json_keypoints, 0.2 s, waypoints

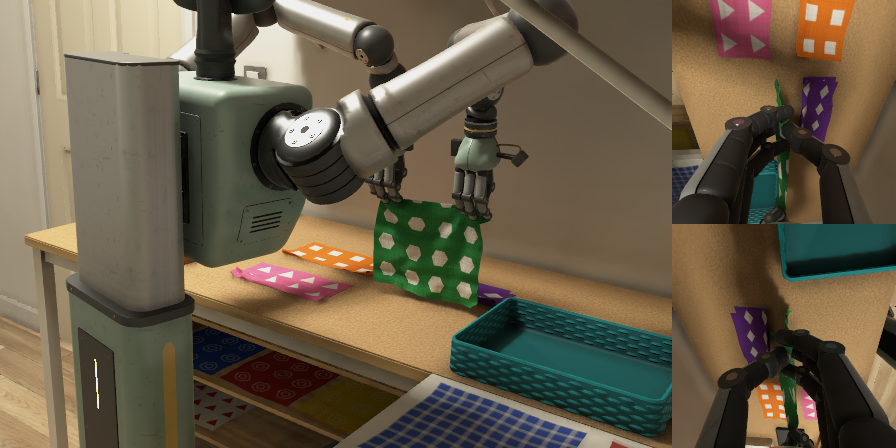R 514 -194 998, 9 2 -100, -98 -16 -9, 0, tips 0 -5 143, 23 0 144, 0 12 148, -23 2 145. L 478 -1 996, 10 2 -99, 98 15 10, 0, tips 0 6 144, 23 1 144, 0 -11 148, -23 1 144. Base. Camera -648 -1022 1373, 66 69 -28, 73 -69 3
{"right": {"points": [502.6, -196.3, 1117.8, 523.6, -192.5, 999.3, 504.0, -195.7, 997.4], "thumb": [0.0, -5.3, 142.9], "index": [23.0, 0.3, 144.0], "middle": [0.0, 11.7, 147.7], "ring": [-23.0, 1.6, 144.6]}, "left": {"points": [465.4, -3.2, 1115.7, 487.4, 0.8, 997.4, 467.7, -2.2, 995.3], "thumb": [0.0, 6.2, 143.8], "index": [23.0, 1.5, 143.9], "middle": [0.0, -10.6, 148.3], "ring": [-23.0, 0.9, 144.3]}, "base": [0.0, 0.0, 0.000]}

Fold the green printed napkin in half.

{"right": {"points": [502.5, -196.7, 1117.8, 523.4, -193.0, 999.3, 503.8, -196.2, 997.4], "thumb": [0.0, 2.3, 139.3], "index": [23.0, 0.2, 144.1], "middle": [0.0, 1.5, 144.1], "ring": [-23.0, 1.2, 144.0]}, "left": {"points": [465.0, -3.0, 1115.6, 487.0, 1.0, 997.3, 467.3, -2.0, 995.2], "thumb": [0.0, -2.9, 139.2], "index": [23.0, 0.9, 143.8], "middle": [0.0, 1.6, 143.2], "ring": [-23.0, 0.5, 144.2]}, "base": [0.2, 0.0, 0.000]}
